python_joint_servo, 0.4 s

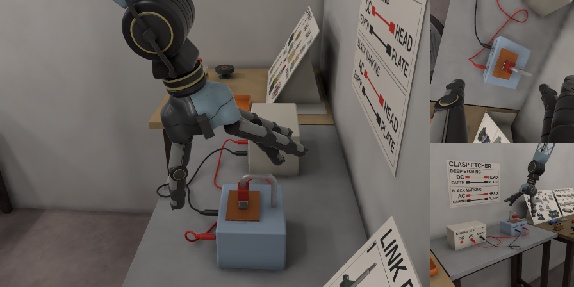R joints 24 26 15 133 9 6 -23, 600 -68 176, 30 7 -95, 95 4 30, 152, tips 0 -92 177, 30 123 158, 0 91 178, -30 125 157. Torso joints 580. Camera 502 -650 547, 13 88 -46, 99 -17 -5
arm.servo_j([0.413, 0.460, 0.255, 2.313, 0.152, 0.099, -0.402])
arm.gripper.move(0.152)
arm.move_thumb(0.000, -0.092, 0.177)
arm.move_index(0.030, 0.123, 0.158)
arm.move_middle(0.000, 0.091, 0.178)
arm.move_ring(-0.030, 0.125, 0.157)
torso.move(0.580)

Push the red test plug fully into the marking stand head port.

arm.servo_j([0.407, 0.531, 0.227, 2.264, 0.271, 0.109, -0.270])
arm.move_thumb(0.000, -0.093, 0.176)
arm.move_index(0.030, 0.125, 0.157)
arm.move_middle(0.000, 0.090, 0.178)
